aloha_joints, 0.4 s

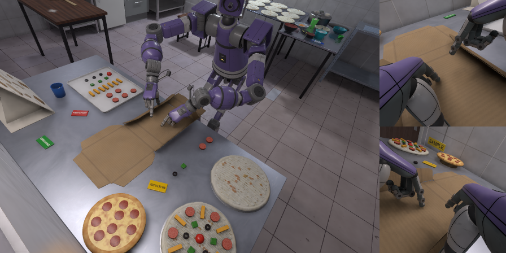R joints 104 31 -90 80 67 -34 37, 643 -18 42, 4 29 -96, 90 41 17, 75, tips 9 -16 121, 15 105 124, 6 44 74, -10 40 66. L joints 81 34 -55 84 58 -55 35, 620 78 14, -8 -37 -93, -98 19 1, 72, tips 15 13 122, 15 -105 124, 6 -43 74, -10 -40 66. Torso joints 408. Base. Camera 1192 543 759, -59 -36 -72, -62 77 12
[1.411, 0.585, -0.965, 1.458, 1.013, -0.960, 0.611, 0.75, 0.015, 0.013, 0.122, 0.015, -0.105, 0.124, 0.006, -0.043, 0.074, -0.010, -0.040, 0.066, 1.823, 0.541, -1.563, 1.398, 1.161, -0.601, 0.639, 0.79, 0.009, -0.016, 0.121, 0.015, 0.105, 0.124, 0.006, 0.044, 0.074, -0.010, 0.040, 0.066, 0.408, 0.000, 0.000, 0.000]

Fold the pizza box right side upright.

[1.404, 0.576, -0.975, 1.436, 1.020, -0.963, 0.599, 0.59, 0.011, 0.007, 0.123, 0.014, -0.091, 0.127, 0.006, -0.043, 0.074, -0.010, -0.040, 0.065, 1.830, 0.615, -1.544, 1.446, 1.196, -0.602, 0.607, 0.68, 0.027, -0.007, 0.124, 0.015, 0.105, 0.124, 0.006, 0.044, 0.074, -0.010, 0.040, 0.066, 0.407, 0.000, 0.000, 0.000]
